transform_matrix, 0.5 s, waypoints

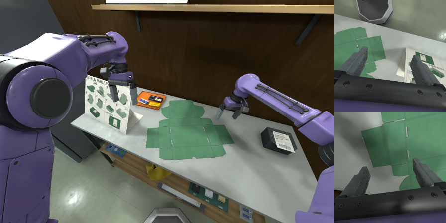R 567 -334 162, -1 7 -100, -7 100 7, 94. L 532 191 307, -29 0 -96, 33 94 -10, 94. Base. Head 0 44. Camera 133 -1 621, 72 0 -69, 0 -100 0
right matrix: -0.998 -0.067 -0.006 0.567 -0.067 0.995 0.068 -0.334 0.001 0.068 -0.998 0.162; gripper: 0.094
left matrix: -0.897 0.332 -0.291 0.532 0.348 0.937 -0.003 0.191 0.272 -0.104 -0.957 0.307; gripper: 0.094
base: 0.000 0.000 0.000
head: 0.002 0.767

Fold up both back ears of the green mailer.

right matrix: -0.998 -0.067 -0.006 0.567 -0.067 0.995 0.067 -0.333 0.001 0.068 -0.998 0.162
left matrix: -0.898 0.262 -0.355 0.504 0.228 0.964 0.135 0.103 0.378 0.040 -0.925 0.185
